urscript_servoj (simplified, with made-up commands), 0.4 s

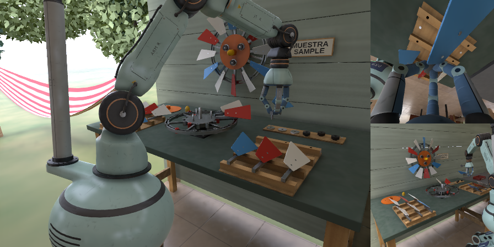R joints 43 24 86 4 69 58, 353 -354 164, -12 2 -99, -22 -98 1, 5, tips 0 -16 145, 6 6 144, -3 6 145. Torso joints 200. Base. Camera -488 -470 390, 82 48 -31, 49 -87 -6
servoj([0.7540, 0.4122, 1.4990, 0.0624, 1.1965, 1.0149])
rq_move(247)
set_thumb([0.000, -0.016, 0.145])
set_index([0.006, 0.006, 0.144])
set_middle([-0.003, 0.006, 0.145])
set_torso([0.200])
set_base([0.000, 0.000, 0.0000])

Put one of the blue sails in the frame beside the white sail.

servoj([0.5324, 0.3715, 1.5122, 0.0605, 1.2020, 1.2377])
rq_move(196)
set_thumb([0.000, 0.014, 0.126])
set_index([-0.024, -0.014, 0.114])
set_middle([0.028, -0.016, 0.111])
set_base([0.000, 0.000, -0.0001])
